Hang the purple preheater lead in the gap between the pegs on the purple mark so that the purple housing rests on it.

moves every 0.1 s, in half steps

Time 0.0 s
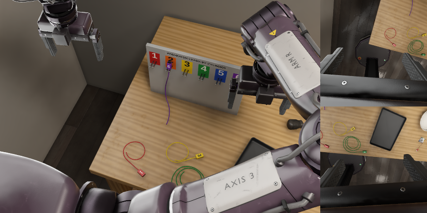C559 R550686361500600500599500483110e547591289 L441675396500600500599500484110e376594359

R497498497 L497498497
R497500497 L497502497
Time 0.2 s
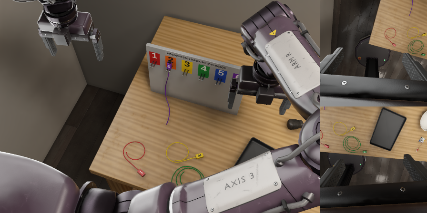C559 R550687361500600500599500483110e547591289 L441675395500600500599500484110e376594359

R497508497e499510508 L496510498e506512501
R496518498e498520507 L496518498e506524501
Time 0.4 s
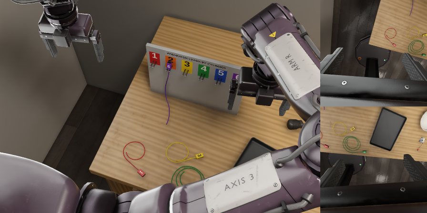C559 R550688361500600500599500483110e547592289 L441677395500600500599500484110e376595359

R496526498e496530508 L497526497e506532501
R499534498e498536507 L497536497e506538501
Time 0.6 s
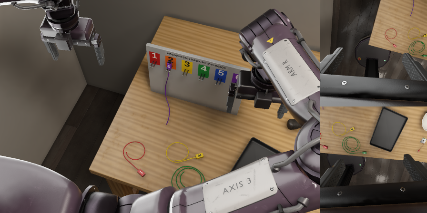C559 R549691361500600500599500483110e547595289 L441679395500600500599500484110e376598359

R499542498e499542508 L496544498e505544503
R497548497e500544510 L496548498e505548503
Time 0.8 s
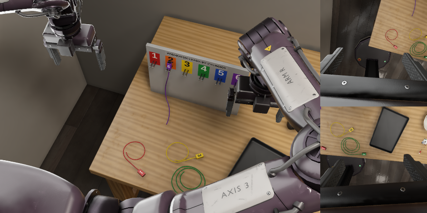C559 R550697361500600500599500483110e547600289 L441686396500600500599500484110e376603360

R497546497e499544508 L497546497e505546503
R497542497e499542508 L497544497e505544503
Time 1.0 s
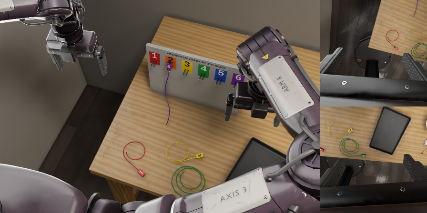C559 R550703361500600500599500483110e548605289 L441691396500600500599500484110e376608360

R496536498e499538508 L497538497e506540501
R496532498e498538507 L497534497e506538501
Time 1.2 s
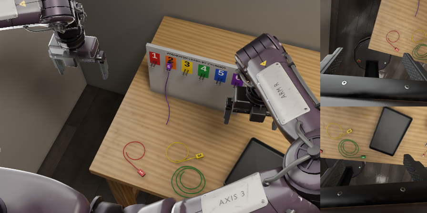C559 R550707361500600500599500483110e548610290 L441695395500600500599500484110e376613360

R497534497e498538507 L497534497e506540501
R497536497e498538507 L497536497e506542501
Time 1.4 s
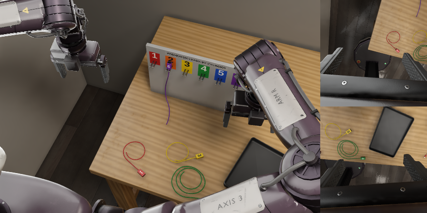C559 R550711361500600500599500483110e548614289 L441699395500600500599500484110e376617360

R497538497e498540507 L496538498e506542501
R499538498e499540508 L497540500e506544501
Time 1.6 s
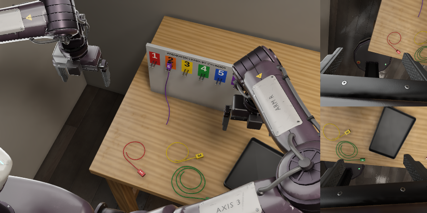C559 R550716361500600500599500483110e548618289 L441704395500600500599500484110e376621360

R499536498e499540508 L499538498e506542501
R496534498e498538507 L497536497e506540501
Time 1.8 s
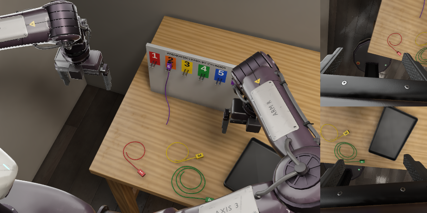C559 R550720361500600500599500483110e548623290 L441708396500600500599500484110e376626360

R496536498e498538507 L497538497e506540501
R497538497e498540507 L497540497e506542501
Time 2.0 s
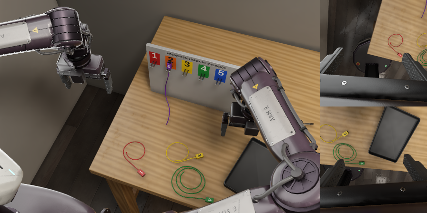C559 R550725361500600500599500483110e548627290 L441713395500600500599500484110e376630360

R497540497e498540507 L496540498e506544501
R497538497e498540507 L496538498e506542501
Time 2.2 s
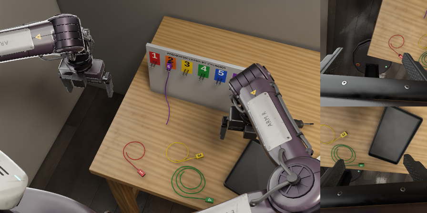C559 R550728361500600500599500483110e548632290 L441716395500600500599500484110e376635360

R499538498e498540507 L497538497e506542501
R499538498e498542507 L497538497e506544501
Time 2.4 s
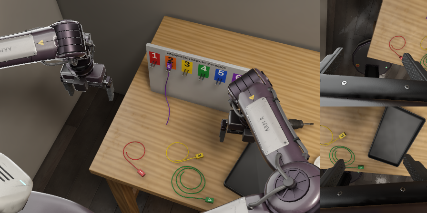C559 R550734361500600500599500483110e548636290 L441722395500600500599500484110e376639360

R497540497e498544507 L499540498e506546501
R497540497e499544506 L499542498e506546501
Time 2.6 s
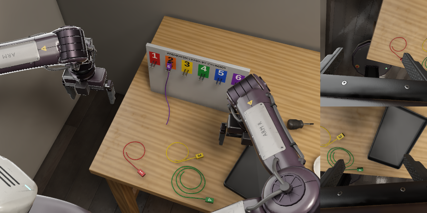C559 R550737361500600500599500483110e548641290 L441725395500600500599500484110e376644360

R497538497e498542507 L497540497e506544501
R497530500e497538505 L496532498e504540499
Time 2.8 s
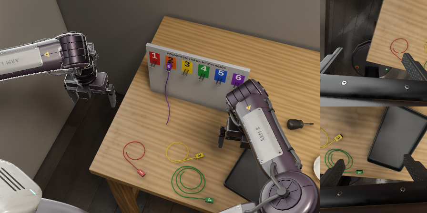C559 R550742361500600500599500483110e548646289 L441730395500600500599500484110e376649360

R497520500e497530505 L496520498e506530498
R497510497 L497510497
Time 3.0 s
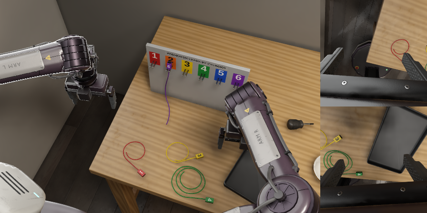C559 R550745361500600500599500483110e547650289 L441733396500600500599500484110e376652359

L497504497
R497500497
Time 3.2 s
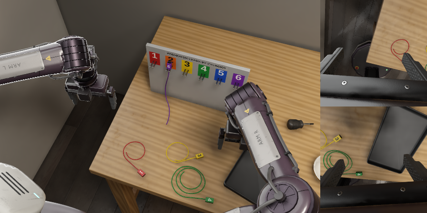C559 R550745361500600500599500483110e547650289 L441733395500600500599500484110e376653359

hold
hold
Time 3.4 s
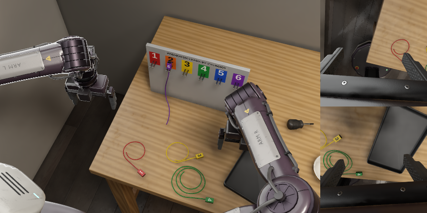C559 R550745361500600500599500483110e547650289 L441733395500600500599500484110e376653359

hold
R489496506504500499497
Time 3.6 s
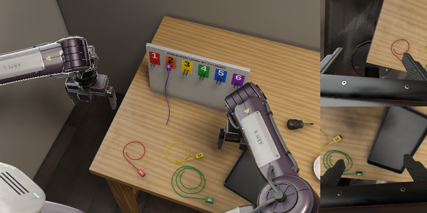C559 R549745361500600500599500483110e547650289 L441733395500600500599500484110e376653359

R480492516510502497500
R464484535516504495489
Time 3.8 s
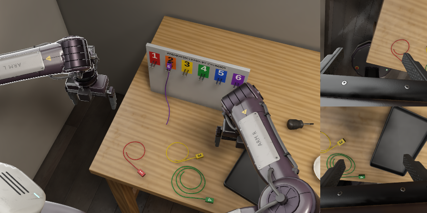C559 R547744364501600505598500482101e548650289 L441733395500600500599500484110e376653359

R449478552523504494481
R438474563529504492500
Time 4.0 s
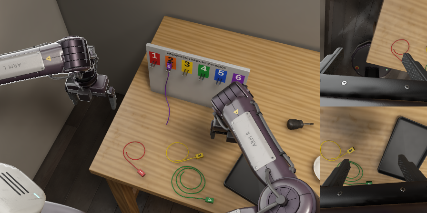C559 R541742371504599515598499481090e548650289 L441733395500600500599500484110e376653359

R432472568534506491490
R430470570534506491500
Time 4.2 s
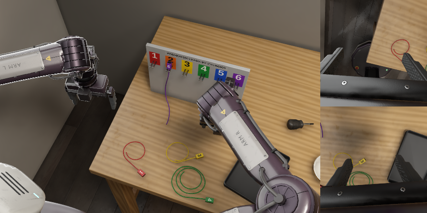C559 R533739379508596527598498478080e547649290 L441733395500600500599500484110e376653359

R430468570534506491490
R430468570534506491500
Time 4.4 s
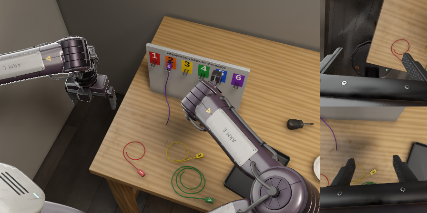C559 R525735387513591539597497475070e545647293 L441733395500600500599500484110e376653359

R430468570535506492490e484500547
R430468570536506491500e491520556
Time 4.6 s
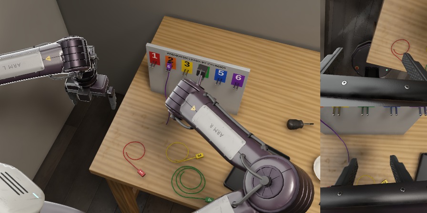C559 R517732395516585550596498473060e543647298 L441733395500600500599500484110e376653359

R433468570535506489490e489526566
R432466568534506491500e480524573
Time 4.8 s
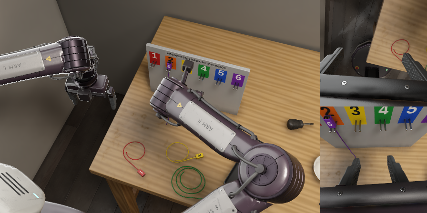C559 R512729400520579558596497471050e541649305 L441733395500600500599500484110e376653359

R432464568534506491493e474524576
R435468563532504492500e470526574
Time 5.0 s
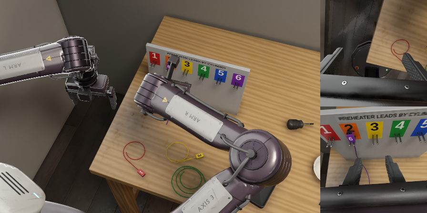C559 R504725408524570567595498468043e538652313 L441733395500600500599500484110e376653359

R443472554528504493497e468526565
R459480536519504495500e471518547
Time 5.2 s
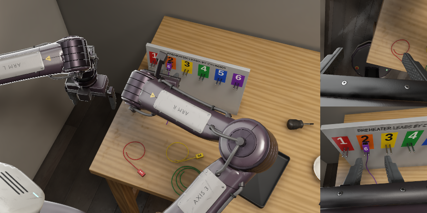C559 R498722415527562574594500466040e535654320 L441734396500600500599500484110e376653359

R475488520512502496500e480510529
R489492509
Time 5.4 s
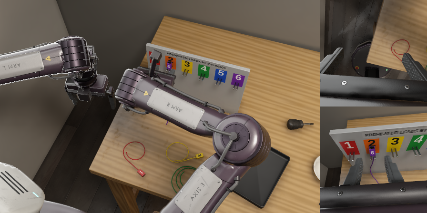C559 R495721418529558577594500465040e532655323 L441733396500600500599500484110e376653359

hold
hold
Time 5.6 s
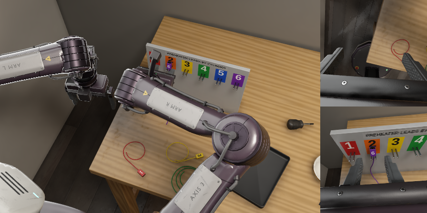C559 R495721418529557577594500465040e532655324 L441733395500600500599500484110e376653359

hold
R497498497
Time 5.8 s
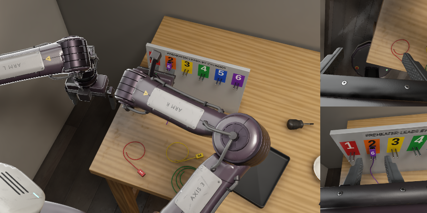C559 R495721418529557577594500465040e532655324 L441733395500600500599500484110e376653359

hold
R500500503
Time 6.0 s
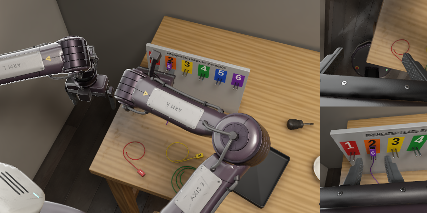C559 R495721418529557577594500465040e532655324 L441733395500600500599500484110e376653359

R503506510
R505514519501500502500e503520513
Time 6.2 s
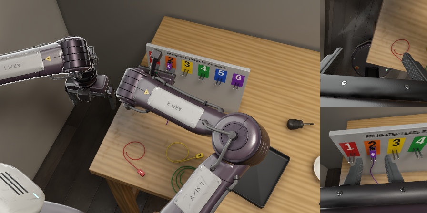C559 R495722420528557577594500465040e532656324 L441733395500600500599500484110e376653359

R508520529e504530517
R510522531e502532519
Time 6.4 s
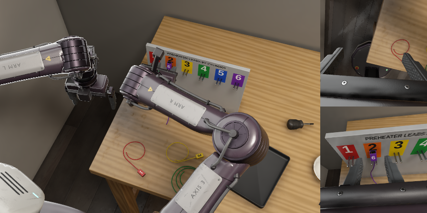C559 R497725423528557577594500465040e532659326 L441734395500600500599500484110e376653359

R507518525e500526516
R505514519e499518511
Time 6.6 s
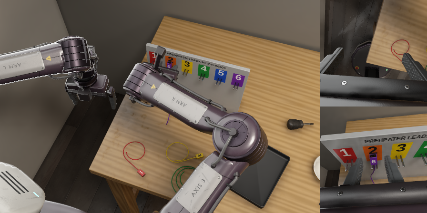C559 R498727426528557577594500465040e533661327 L441734396500600500599500484110e376653359

R504512515e499518511
R502506509e499514508
